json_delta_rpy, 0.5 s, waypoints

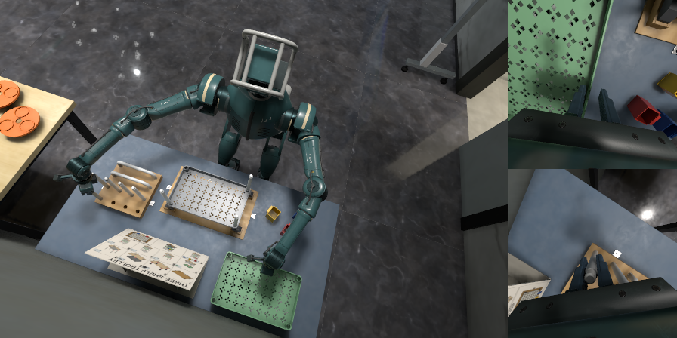R 579 -606 779, 19 -18 -96, -71 -70 -1, 16. L 624 256 754, 0 -1 -100, -100 1 0, 26. Base. Camera 763 111 1949, -42 -3 -91, -30 95 10

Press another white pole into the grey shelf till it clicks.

{"right": {"position": {"x": -0.6, "y": 0.7, "z": 45.4}, "rotation": {"roll": 0.1, "pitch": 0.0, "yaw": 0.0}, "grip": 0.00}, "left": {"position": {"x": -0.5, "y": -0.5, "z": 0.2}, "rotation": {"roll": -0.1, "pitch": 0.4, "yaw": 0.3}}, "base": {"forward": -0.4, "left": 0.1, "turn_left": 0.0}}
